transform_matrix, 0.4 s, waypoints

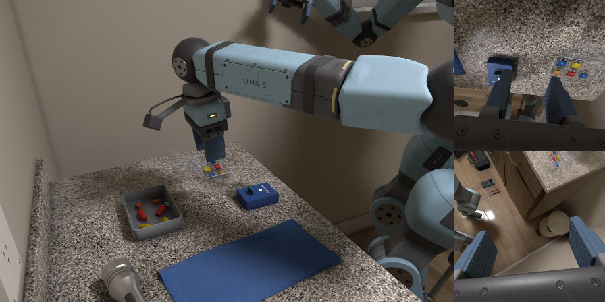R 519 -60 317, -7 73 -68, 87 38 32, 94. L 545 499 114, -7 -10 -99, 70 -72 3, 44. Camera 280 1070 407, 34 -84 -43, -93 -36 -3
right matrix: -0.488 0.870 -0.067 0.519 0.570 0.376 0.731 -0.060 0.661 0.319 -0.679 0.317; gripper: 0.094
left matrix: 0.713 0.697 -0.068 0.545 0.690 -0.716 -0.102 0.499 -0.120 0.026 -0.992 0.114; gripper: 0.044

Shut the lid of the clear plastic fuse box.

right matrix: -0.488 0.870 -0.067 0.519 0.570 0.376 0.731 -0.060 0.661 0.318 -0.679 0.317
left matrix: 0.696 0.703 0.147 0.678 0.687 -0.711 0.149 0.476 0.209 -0.003 -0.978 0.106
